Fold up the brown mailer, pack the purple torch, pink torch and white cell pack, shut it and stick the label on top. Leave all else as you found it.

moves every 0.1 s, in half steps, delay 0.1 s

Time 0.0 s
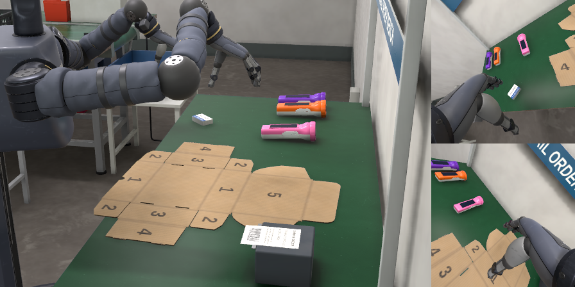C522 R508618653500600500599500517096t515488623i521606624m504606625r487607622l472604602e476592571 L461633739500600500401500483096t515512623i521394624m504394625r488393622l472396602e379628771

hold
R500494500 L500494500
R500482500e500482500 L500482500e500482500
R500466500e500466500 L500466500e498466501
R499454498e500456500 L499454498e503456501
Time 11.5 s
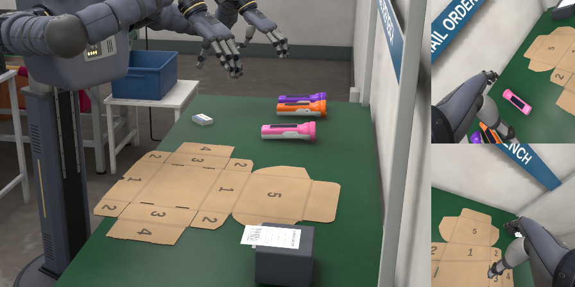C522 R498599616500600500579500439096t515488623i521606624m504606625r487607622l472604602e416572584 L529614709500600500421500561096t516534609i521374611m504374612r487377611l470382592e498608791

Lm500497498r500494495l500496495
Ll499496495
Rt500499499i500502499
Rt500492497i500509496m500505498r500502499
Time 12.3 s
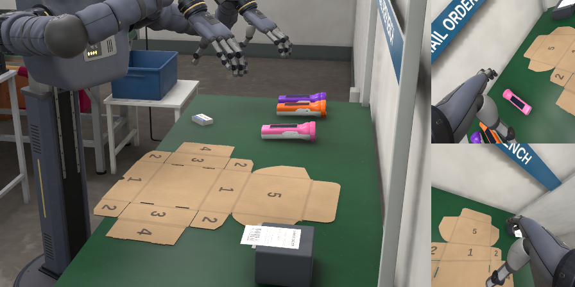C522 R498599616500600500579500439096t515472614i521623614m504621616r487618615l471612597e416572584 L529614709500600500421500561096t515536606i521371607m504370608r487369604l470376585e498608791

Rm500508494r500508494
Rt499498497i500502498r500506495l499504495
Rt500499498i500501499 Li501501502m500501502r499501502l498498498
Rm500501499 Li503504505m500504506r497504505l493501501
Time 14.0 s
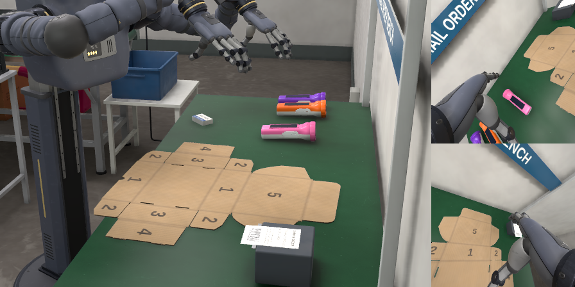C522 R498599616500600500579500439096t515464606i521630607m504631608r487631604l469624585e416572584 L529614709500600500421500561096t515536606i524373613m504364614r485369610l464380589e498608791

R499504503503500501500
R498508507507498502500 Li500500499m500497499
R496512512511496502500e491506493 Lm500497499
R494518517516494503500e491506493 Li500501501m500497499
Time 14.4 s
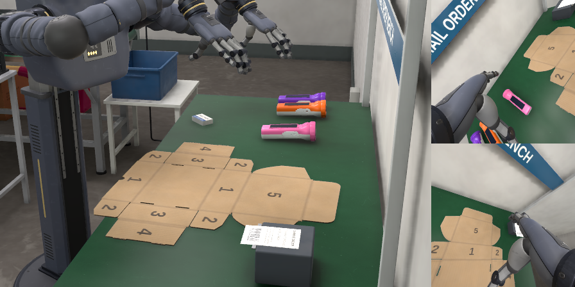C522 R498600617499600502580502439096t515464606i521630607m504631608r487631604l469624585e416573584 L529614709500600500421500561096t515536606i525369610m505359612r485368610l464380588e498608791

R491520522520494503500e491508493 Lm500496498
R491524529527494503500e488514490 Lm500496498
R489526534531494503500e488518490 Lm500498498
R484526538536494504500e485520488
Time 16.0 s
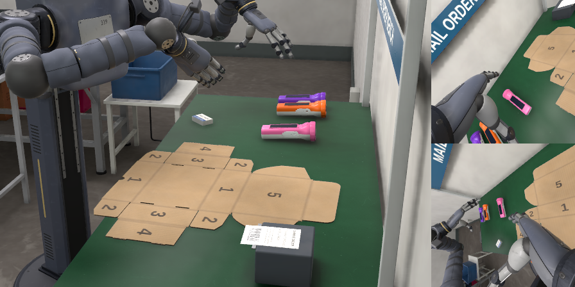C522 R484595653498507600572569497096t515464606i521630607m504631608r487631604l469624585e395592573 L529614709500600500421500561096t515536606i525370611m504354608r485368610l464380588e498608791

R515454449580536526500e450528491
R521462430579540528500e449528494
R525478412578542533500e449526495
R526498397578544537500e447522496
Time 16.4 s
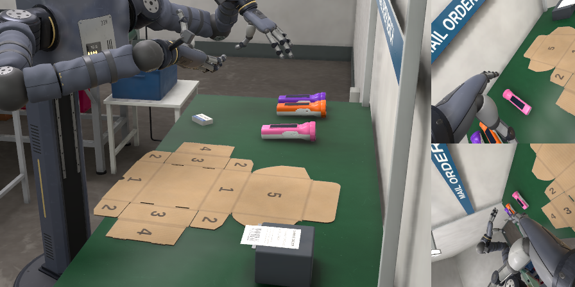C522 R489582642528451583562575524096t515464606i521630607m504631608r487631604l469624585e384598571 L529614709500600500421500561096t515536606i525370611m504354608r485368610l464380588e498608791

R523522385575546542500e446522499
R516548377572548546500e447518501
R505572376571550548500e443518502
R492596381571550553500
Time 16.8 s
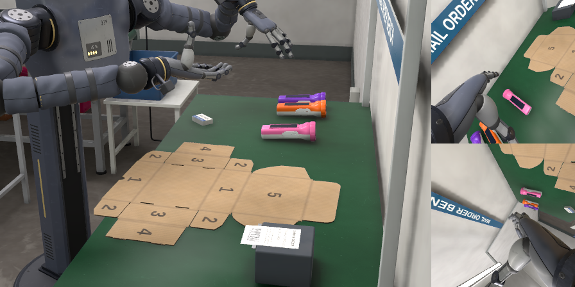C522 R495586615568433530551572547096t515464606i521630607m504631608r487631604l469624585e372602571 L529614709500600500421500561096t515536606i525370611m504354608r485368610l464380588e498608791

R477616391568548556500
R459632406565544559500e446504505
R444638425563542560500e449504506
R433634446560540559500e456506508
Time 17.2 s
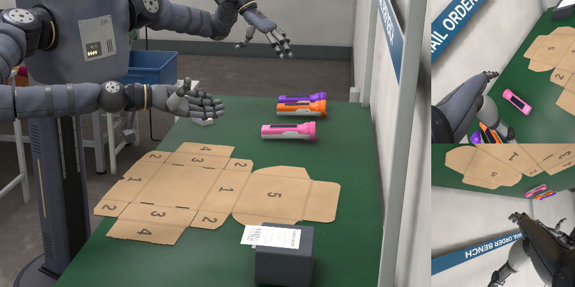C522 R490616586591475467541561568096t515464606i521630607m504631608r487631604l469624585e358605572 L529614709500600500421500561096t515536606i525370611m504354608r485368610l464380588e498608791

R425622466560536557500e460500506
R422606486558530553500e466498506
R422590503556526547500e469500507
R425574517553522546500e477500506
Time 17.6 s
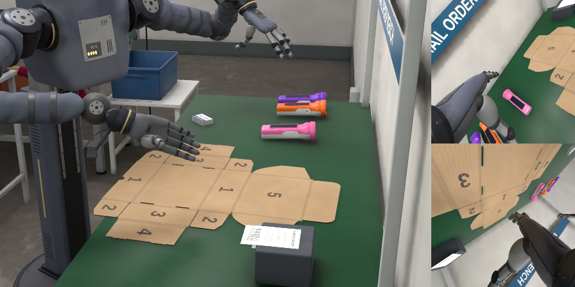C522 R475642579581525447538546580096t515464606i521630607m504631608r487631604l469624585e351605573 L529614709500600500421500561096t515536606i525370611m504354608r485368610l464380588e498608791

R428560529550520543500e479500506
R429548539549516539500e479500506
R431538543546512538500e481498505
R434526546546510536500e485500506
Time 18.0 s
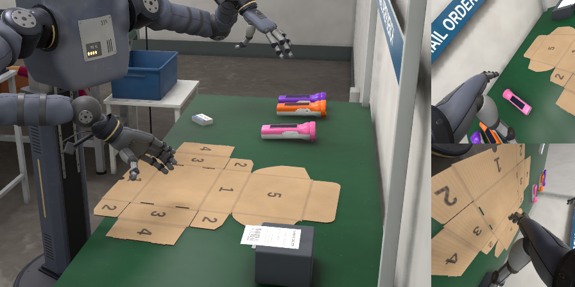C522 R457657586558568455539526588096t515464606i521630607m504631608r487631604l469624585e346605575 L529614709500600500421500561096t515536606i525370611m504354608r485368610l464380588e498608791

R437518549542508533500
R442510549540506532500
R447500547536502529500
R450494544533502526500
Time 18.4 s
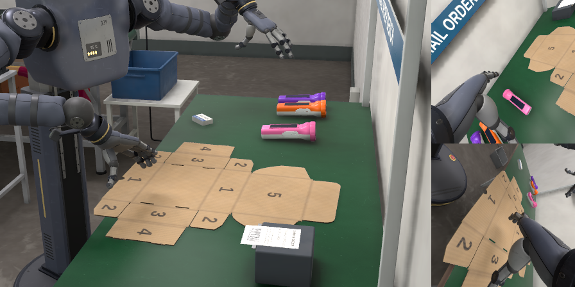C522 R441663599532593481540505592096t515464606i521630607m504631608r487631604l469624585e341604576 L529614709500600500421500561096t515536606i525370611m504354608r485368610l464380588e498608791

R455492540530502523500
R462490535527500520500
R467488531523498517500e489504504
R472488528520498514500
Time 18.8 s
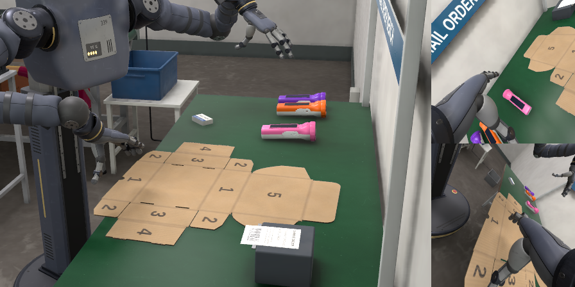C522 R432661607518598500541493591096t515464606i521630607m504631608r487631604l469624585e339603576 L529614709500600500421500561096t515536606i525370611m504354608r485368610l464380588e498608791

R478488521517500511500
R484490514514500508500
R487494511509500507500
R492496507506500504500
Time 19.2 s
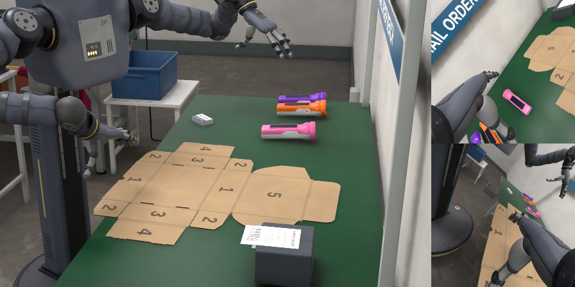C522 R426659613509599513541484590096t515464606i521630607m504631608r487631604l469624585e338603577 L529614709500600500421500561096t515536606i525370611m504354608r485368610l464380588e498608791

hold
hold
R480522522500496496500 L477522472498516505500
R459544545502492493500 L455546442496530508500
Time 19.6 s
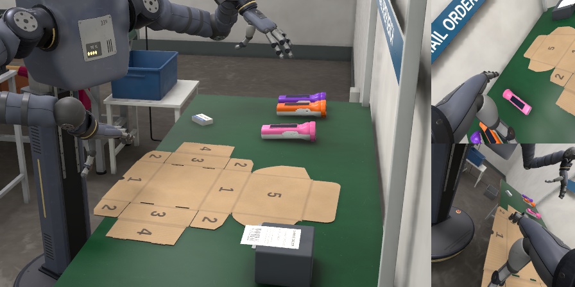C522 R425658614508598516541482589096t515464606i521630607m504631608r487631604l469624585e336602577 L529614708499600500422500562096t515536606i525370611m504354608r485368610l464380588e498610790

R449552551503492490500 L445556431495536510500
R450550550503494490500 L445554433495536510500
R462552553502494489500 L448554434495536510500
R480554554500492487500 L448554434495534510500
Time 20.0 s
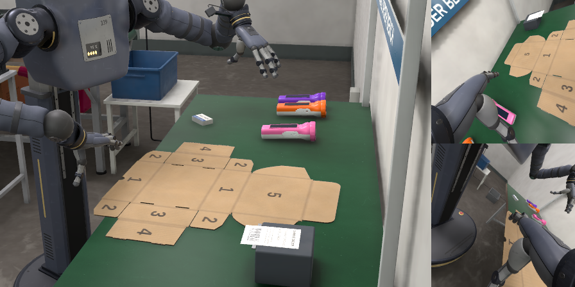C522 R415668624513598518535479591096t515464606i521630607m504631608r487631604l469624585e331601580 L518625695492600498439497579096t515536606i525370611m504354608r485368610l464380588e499617784

R501556555497492486500 L448554434493534511500
R518552553496494484500 L447554432493536509500
R514532533498496488500 L447554432495536508500
L448554434495534510500e491550441
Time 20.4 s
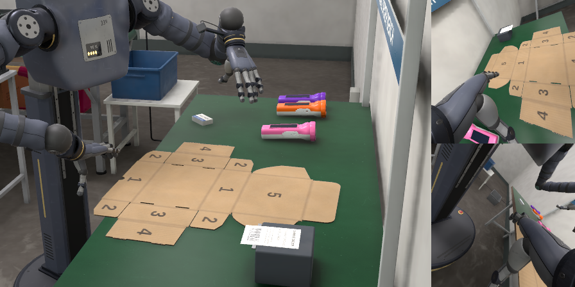C522 R415680636522596518528477593096t515464606i521630607m504631608r487631604l469624585e332609581 L506637680484599498463496593096t515536606i525370611m504354608r485368610l464380588e499627774

L447554432495534510500
L447554432495536510500
L448554434495536508500
L449554438495534508500
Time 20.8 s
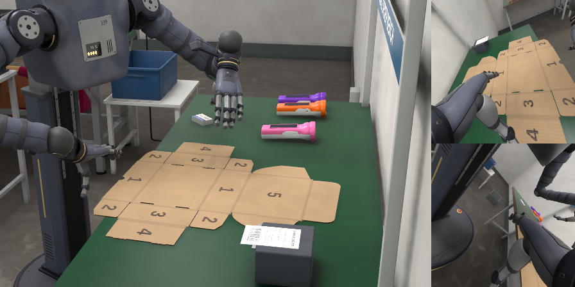C522 R416682637524596517527476593096t515464606i521630607m504631608r487631604l469624585e333610581 L493650663475597501493498600096t515536606i525370611m504354608r485368610l464380588e497639757

L457554448494528502500
L466554459495522493500
L477554479496516484500
L487554494495510476500
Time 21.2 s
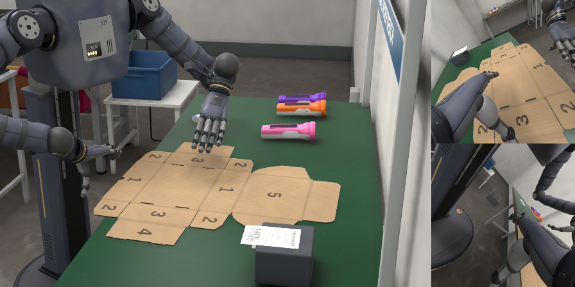C522 R416682637524596517527476593096t515464606i521630607m504631608r487631604l469624585e333610581 L484661653475597503512500599096t515536606i525370611m504354608r485368610l464380588e495643750

L496556506494504468500
L500552513496500467500
L501532508497500480500
L501510504497500492500
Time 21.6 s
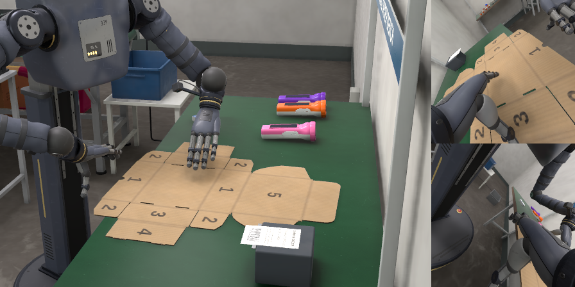C522 R416682637524596517527476593096t515464606i521630607m504631608r487631604l469624585e333610581 L484673654497600501517500599096t515536606i525370611m504354608r485368610l464380588e491646753

Li500499499
hold
L498502501
L496514500i500498498
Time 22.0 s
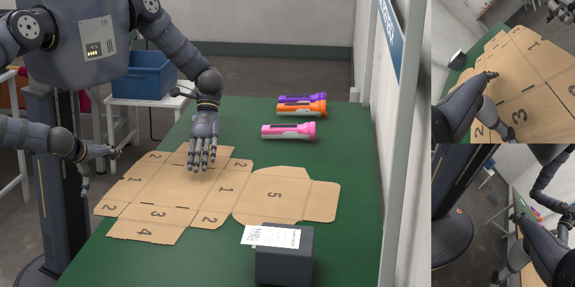C522 R416682637524596517527476593096t515464606i521630607m504631608r487631604l469624585e333610581 L484675654500600500517500599096t515536606i524371611m504354608r485368610l464380588e490646754

L493526498
L493530498i500497497
L494528500i500496497
L496516501
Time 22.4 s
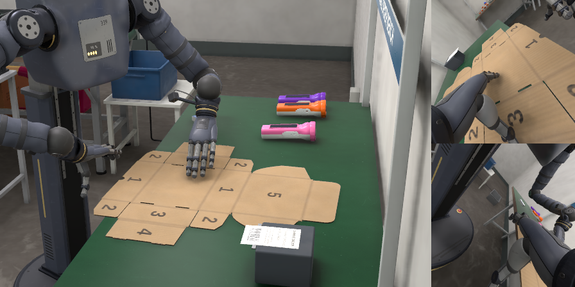C522 R416682637524596517527476593096t515464606i521630607m504631608r487631604l469624585e333610581 L483680654500600500517500599096t515536606i524372612m504354608r485368610l464380588e488648755

L499508503502500499500i501495496
Li501496496r499501500
Li502496496r499500499
R503500503 L501506502i502496495
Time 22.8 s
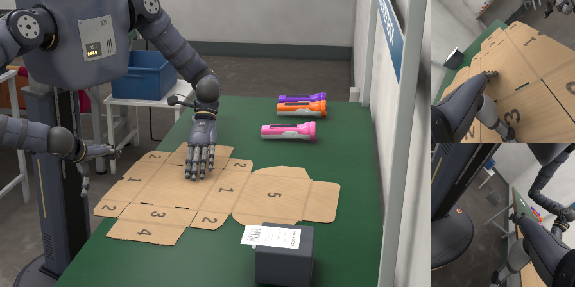C522 R416682637524596517527476593096t515464606i521630607m504631608r487631604l469624585e333610581 L482681654500600499517501599096t515536606i524367608m504353608r485367609l464380588e488648755

R510500515499500498500 L503512501502502499500m500500501r499503501
R517502528498498494500 L508516504502506499500i501495496m500501502r500504503
R521504533497496492500 L522516507503516501500i500496496r500506505
R523504532497496492500 L538516511503524501500
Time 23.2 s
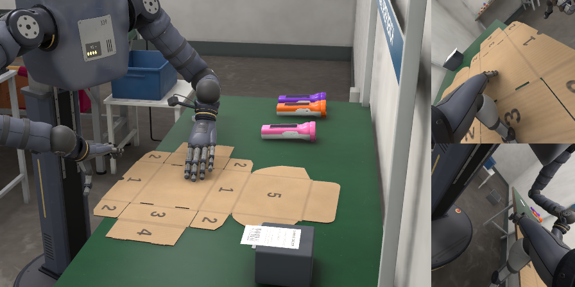C522 R418682641526595517526476594096t515464606i521630607m504631608r487631604l469624585e334612582 L483681654501600499519501598096t517537605i526364606m504352608r484368608l464380588e488648755

R524502531498498494500 L550516514503530501500m501502501r501502502
R523502534498498494500 L551516515504532500500m501500499r501503503
R523502534497498492500 L546514515504530500500m502500499r502505504
R521502533499498492500 L536514512503526501500m503502501r502507506
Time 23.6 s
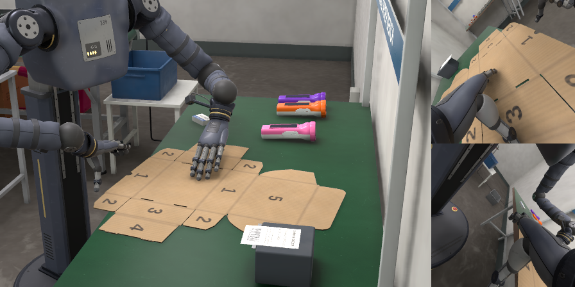C522 R422683648530594516522477595096t515464606i521630607m504631608r487631604l469624585e339619583 L492681655501600499537501593096t518537605i526362603m503352607r484366608l464380588e494643755

R521502533500496494500 L522518509503516501500m503504504r503510507
R520502531498496494500 L508520505m502505505r503510507
R515502518 L502522506
R507500506
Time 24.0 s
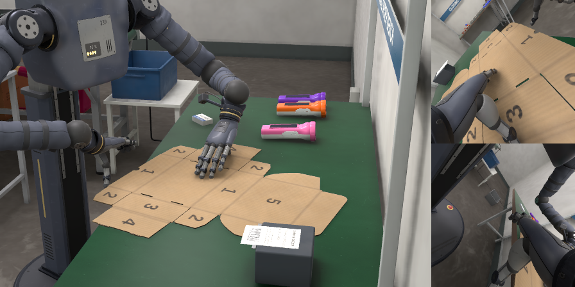C522 R427683655535592515519477596096t515464606i521630607m504631608r487631604l469624585e343625584 L496681656501600498547502588096t519538605i526362603m506353608r485367609l464380588e496641754

Lm497500501r499501500
Lm495500501r499500499
Lm494501501
Lm495503502r500504502
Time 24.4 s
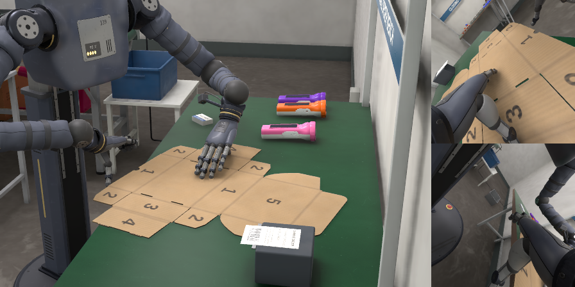C522 R427683656535592515518478596096t515464606i521630607m504631608r487631604l469624585e344626585 L496682656501600498547501588096t518538605i526362603m504351607r484366608l464380588e496641754

Lm497502501r502507505
R503502497 Lm498503502r504509507
hold
Lm502502502r502503503
Lm503503503r503504504
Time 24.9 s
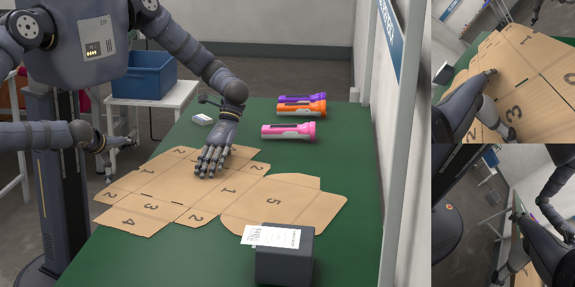C522 R427683656535592515519478596096t515464606i521630607m504631608r487631604l469624585e344626585 L496682656501600498547501588096t518538605i526362603m503352607r484367608l464380588e496641754

R504500499 Lm504504505r503506505
R510500488500498500500 Lm503505506r504509507
R520502467500494500500 Lm502507507r503510507
R525500452500490500500 Lm501507506r503509506
R527496452500490500500
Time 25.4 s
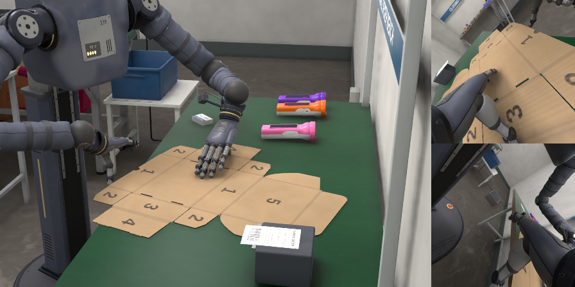C522 R429683653535592515516478596096t515464606i521630607m504631608r487631604l469624585e345625584 L496681656501600497547502588096t518538605i526362603m506352609r485367609l464380588e496641754

R521480464500492500500e514484486
R513458484e507476485
R516446496497502499500t497498498
R527446503492504496500t496497498
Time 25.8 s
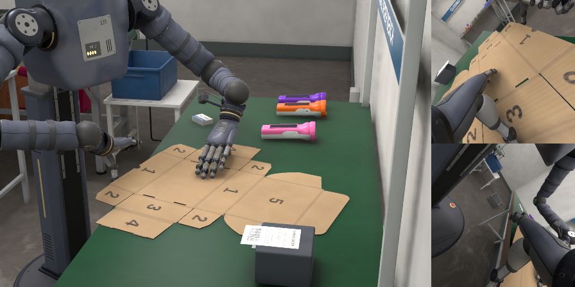C522 R433679646534592518511477597096t518466608i521630607m504631608r487631604l469624585e347622581 L496681656501600497546502589096t519538605i526362603m504353609r484368610l464380588e496641754

R541450502488506496500t495497498 L505522507
R557456498487506494500t493498498 L510522503
R570464493487506494500t493499499 L513522500
R579474488487508494500t492500500 L515522499
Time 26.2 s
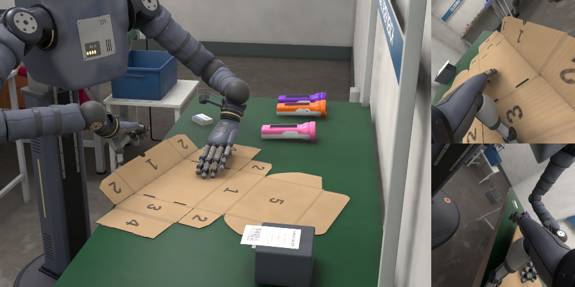C522 R440668645538592510516483597096t520462606i521630607m504631608r487631604l469624585e352621579 L497681656501600497546502589096t519538605i526362603m505354609r485368610l464380588e496641754

R584484484488508496500t492500500 L516522496
R585494481488506496500 L514522497
R583504476490504495500t490501500 L514522497
R579516473492502496500t493501500 L513522495
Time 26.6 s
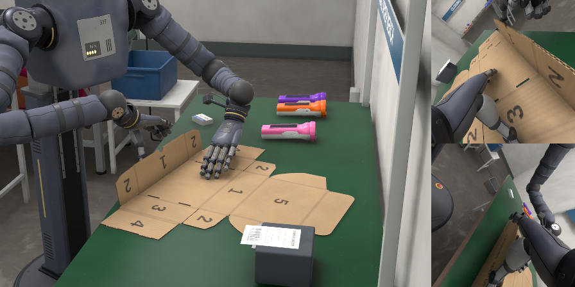C522 R458665641541591498522492597096t517462606i521630607m504631608r487631604l469624585e369625580 L500681654501600497546502589096t520538605i526362603m505354610r486369610l464380588e497640752

R574526470495500498500t491502499 L513522495
R565536469t493502500 L513524495
R552540474t493502500 L512524498
R536540482t495502500
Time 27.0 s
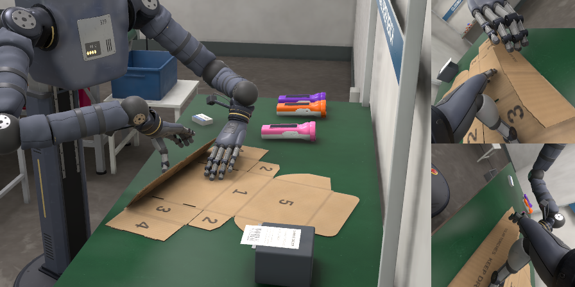C522 R471669636542591495524494597096t514463605i521630607m504631608r487631604l469624585e377627581 L503681653501600497546502589096t520538605i526362603m505354610r486369610l464380588e497640750

R522534490t497502501
R515528494 L500524504507506502500
Rt499503502
hold
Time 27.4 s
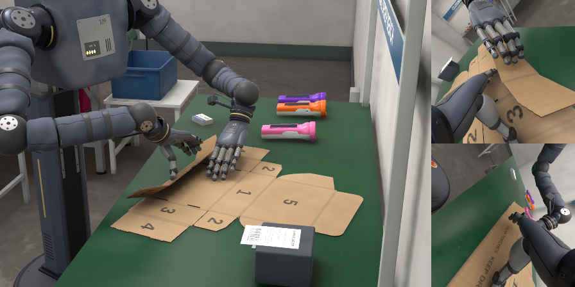C522 R475673634542590492525497597096t513463604i521630607m504631608r487631604l469624585e379629583 L503681653501600497545502589096t519538605i526362603m503354610r484369611l464380588e498640750

Rt499503502
hold
R497502503t499503502
R474472516t499503502
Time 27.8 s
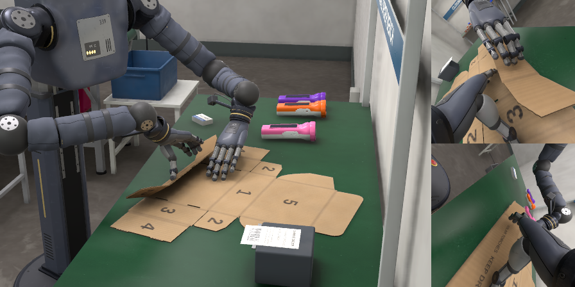C522 R475673633542590490525498597096t513463604i521630607m504631608r487631604l469624585e380629583 L503681653501600497545502589096t519538605i526362603m503354610r484369611l464380588e498640750

R452446526511494500500t500502502
R436436530511494500500
R431442521510496503500t501501501 L497522503
R430454511512496508500t501500500
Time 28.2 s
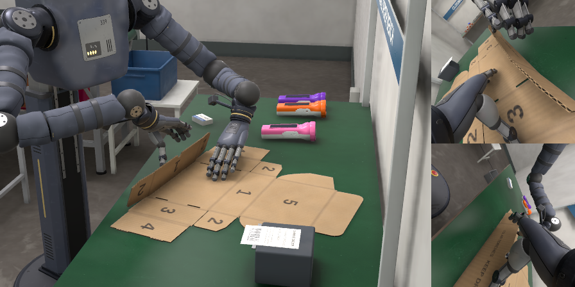C522 R465663638543590495523494597096t513465606i521630607m504631608r487631604l469624585e373625580 L504681652501600497545502589096t520538605i526362603m504354610r485369610l464380588e498640750

R433466491512500515500t501499500
R438480465510508520500t501499500
R444492446509514524500
R447498437509516529500
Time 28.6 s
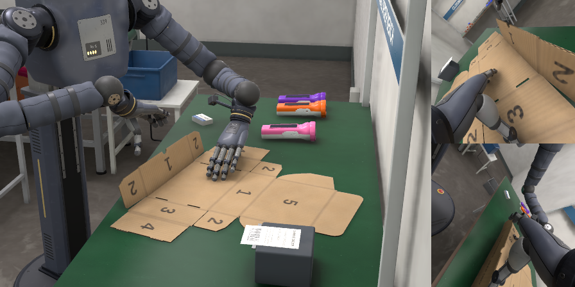C522 R450655636534594501525490596096t514464607i521630607m504631608r487631604l469624585e361618576 L504681652501600497545502589096t520538605i526362603m504354610r485369611l464380588e498640750

R449500431509516531500e452456492
R451502431509516531500
R451502431507518531500
R448502430507518530500
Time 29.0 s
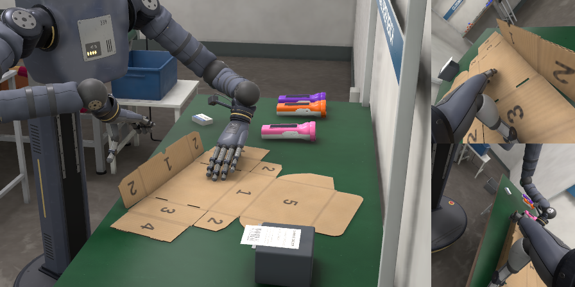C522 R435654621510599506541490591096t515464607i521630607m504631608r487631604l469624585e347607575 L504681652501600497545503589096t520538605i526362603m504354610r485369611l464380588e498640750

R448502430507516530500 L498524505
R448502430509516531500
R451504431509516529500
R450506429506514528500
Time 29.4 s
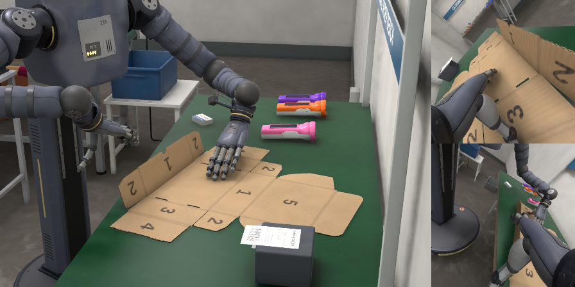C522 R423654606490599512554495584096t515464607i521630607m504631608r487631604l469624585e339601576 L504681652501600497545503589096t520538605i526362603m504354610r485369611l464380588e498640750

R451508426504510522500
R456514420502506512500
R466516436
R484510470
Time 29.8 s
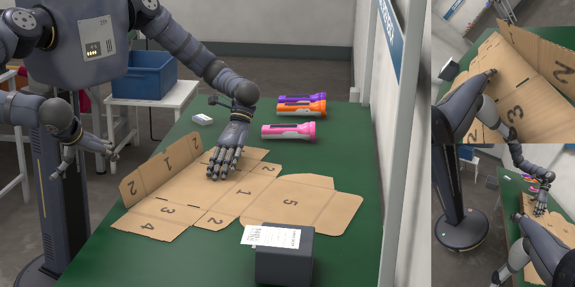C522 R412656592479596516560500580096t515464607i521630607m504631608r487631604l469624585e336598577 L504681652501600497545503589096t520538605i526362603m504354610r485369611l464380588e498640750

hold
hold
hold
hold
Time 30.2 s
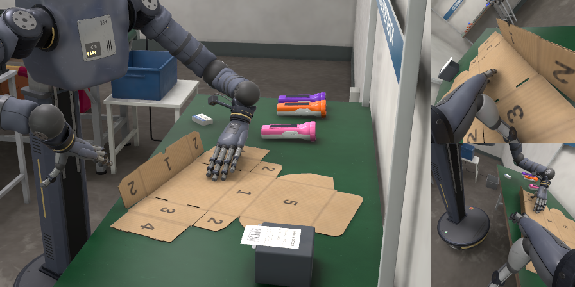C522 R410657588478596516560500580096t515464607i521630607m504631608r487631604l469624585e335598577 L504681652501600497545503589096t520538605i526362603m504354610r485369611l464380588e498640750

R517518487495500498500
R527536481486500492500
R519554493479506489500
R507562508476512488500
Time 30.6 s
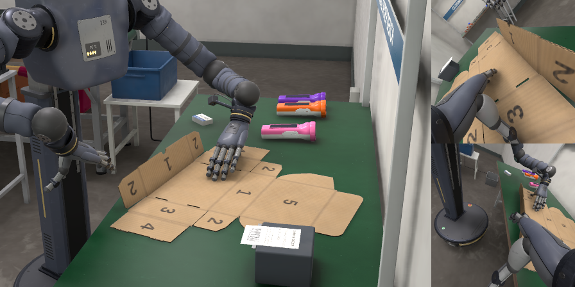C522 R413661586481598511560503580096t515464607i521630607m504631608r487631604l469624585e336600577 L504681652501600497545502589096t520538605i526362603m504354610r485369611l464380588e498640750

R507560512475514486500
R515554505480512486500
R534540494486504492500l499501499e518516496
R551534483492498503500l500499502e544534486
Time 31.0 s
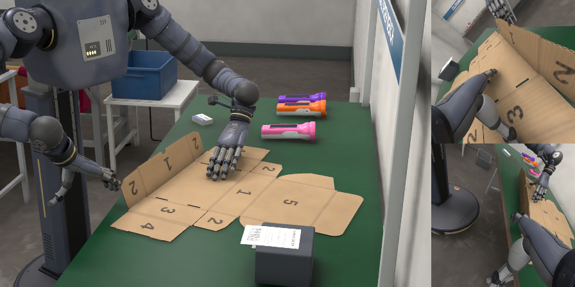C522 R415672586494600496568508573096t515464607i521630607m504631608r487631604l469627580e331598579 L503681652501600497545502589096t519538605i526362603m504354610r484369611l464380588e498640750

R566528482495492510500
R572522488497486514500
R574516498497484514500l506494510
R578516509497482514500l506493510 Lm500499498r500499499
